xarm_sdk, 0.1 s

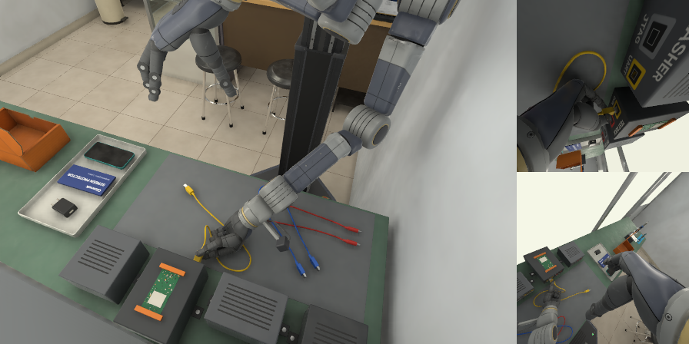R 487 -125 440, 2 5 -100, 36 -93 -4, 96, tips 15 -12 123, 21 106 124, 4 106 125, -13 107 122, -28 104 102. L 588 -113 42, 69 -72 -6, 8 -1 100, 1, tips 15 -35 125, 16 -58 126, 6 -45 63, -10 -43 56, -22 -42 51. Base. Camera 802 85 706, -59 -18 -78, -33 94 3
right.set_servo_cartesian([487.0, -125.1, 440.3, -177.7, -2.2, 20.8])
right.set_gripper_position(850)
right.move_thumb(14.9, -12.0, 123.1)
right.move_index(21.1, 105.6, 124.2)
right.move_middle(3.9, 106.3, 125.3)
right.move_ring(-12.6, 106.7, 121.6)
right.move_little(-28.1, 104.4, 102.2)
left.set_servo_cartesian([587.9, -112.6, 42.4, 93.6, 2.7, 44.3])
left.set_gripper_position(11)
left.move_thumb(15.4, -35.2, 124.7)
left.move_index(15.7, -57.8, 125.8)
left.move_middle(6.5, -45.0, 62.7)
left.move_ring(-10.2, -42.9, 55.8)
left.move_little(-22.0, -41.9, 51.2)
base.move(0.0, 0.0, 0.0)

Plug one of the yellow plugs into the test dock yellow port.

right.set_servo_cartesian([487.8, -125.2, 440.0, -177.7, -2.2, 20.8])
left.set_servo_cartesian([595.2, -112.0, 45.8, 93.4, 2.6, 44.4])
left.set_gripper_position(0)
left.move_thumb(17.4, -53.1, 118.7)
left.move_index(19.7, -38.8, 118.8)
left.move_middle(6.4, -45.1, 63.2)
left.move_ring(-10.3, -43.1, 55.3)
left.move_little(-21.6, -41.9, 51.4)
